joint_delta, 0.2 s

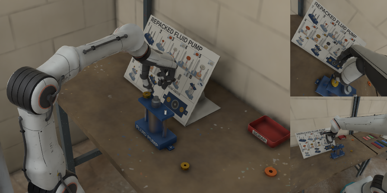R joints -26 -8 109 -30 51 15, 552 214 166, 0 0 -100, 99 11 0, 35, tips 19 43 175, 34 99 178, 9 98 178, -14 57 94, -31 56 84. Torso joints 369. Base. Camera -153 -884 1104, 41 68 -60, 86 -52 0

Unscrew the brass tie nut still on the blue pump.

R482469533482503531506t505494501i500499500m500499500r500500500l500500500
